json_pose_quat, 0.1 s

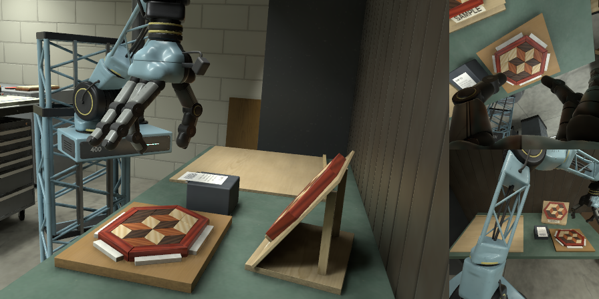R 775 -156 221, 0 0 -100, 14 -99 0, 70, tips 0 -48 175, 30 124 157, 0 46 176, -30 118 162. Base. Camera 1388 -508 361, -76 62 -21, 62 78 6
{"arm": {"position": [0.775, -0.156, 0.221], "rotation": [0.002, 0.998, 0.068, 0.001], "gripper": 0.070, "thumb": [0.000, -0.048, 0.175], "index": [0.030, 0.124, 0.157], "middle": [0.000, 0.046, 0.176], "ring": [-0.030, 0.118, 0.162]}, "base": [0.000, 0.000, 0.000]}

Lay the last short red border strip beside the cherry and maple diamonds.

{"arm": {"position": [0.776, -0.144, 0.221], "rotation": [0.000, 0.998, 0.068, 0.001], "gripper": 0.069, "thumb": [0.000, -0.047, 0.174], "index": [0.030, 0.124, 0.158], "ring": [-0.030, 0.125, 0.156]}}
